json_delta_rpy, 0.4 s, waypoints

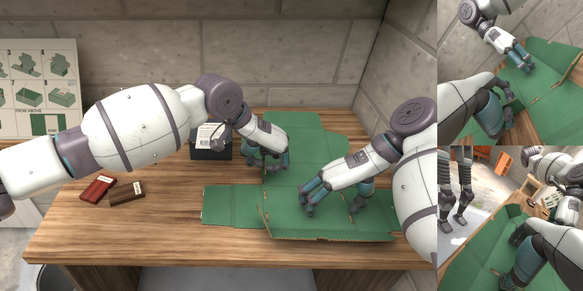R 693 -315 842, 1 0 -100, -24 97 0, 82, tips 20 7 153, 32 110 155, 7 110 154. L 769 -141 864, 20 5 -98, -23 97 0, 0, tips 24 -49 132, 35 -68 136, 9 -56 79. Base. Camera 236 -166 1379, 73 20 -65, 25 -97 -1

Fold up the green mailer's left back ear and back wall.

{"right": {"position": {"x": 1.0, "y": -0.7, "z": -14.8}, "rotation": {"roll": -1.8, "pitch": -0.6, "yaw": -0.6}, "grip": 0.70, "thumb": {"thumb_x": 0.4, "thumb_y": -0.9, "thumb_z": 0.0}, "index": {"index_x": -2.3, "index_y": -0.4, "index_z": -0.4}, "middle": {"middle_x": -1.5, "middle_y": -0.2, "middle_z": 0.7}}, "left": {"position": {"x": -32.9, "y": -8.8, "z": 1.0}, "rotation": {"roll": 4.4, "pitch": -17.0, "yaw": -1.4}, "thumb": {"thumb_x": 3.9, "thumb_y": -12.7, "thumb_z": -6.6}, "index": {"index_x": -4.9, "index_y": 13.9, "index_z": -10.0}, "middle": {"middle_x": 0.0, "middle_y": 0.0, "middle_z": -1.0}}}
